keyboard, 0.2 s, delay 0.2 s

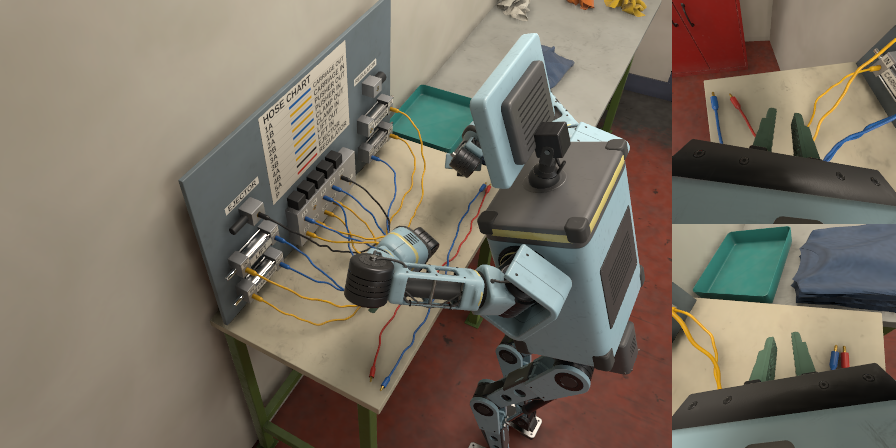R 340 1385 1587, 12 64 76, 99 1 -17, 22. L 16 1348 993, -65 66 -38, -53 -2 85, 22. Base. Camera 1489, -4 72 69, 100 6 0

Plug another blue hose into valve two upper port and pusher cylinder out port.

R> d14 f12 s14 e7 L> d11 f23 s37 q8
